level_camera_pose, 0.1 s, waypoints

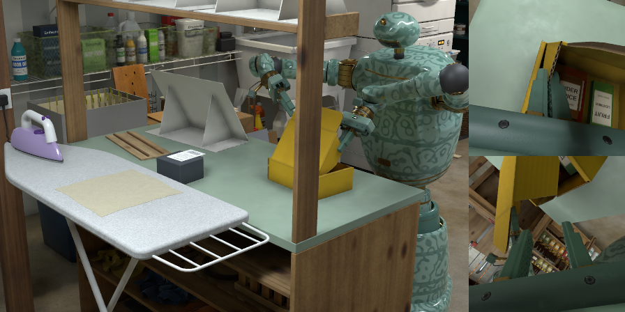R 196 576 2282, 48 63 -61, 7 66 75, 37. L 332 644 2055, -58 67 -47, -67 -5 74, 2. Base. Camera 1614, 0 31 95, 100 0 0
R549644820548563439507566575037 L583661764442567453433495574002 B500500500

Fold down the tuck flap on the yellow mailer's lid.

R548642818560536429536568564040 L583661764442566453434494575000 B500500499
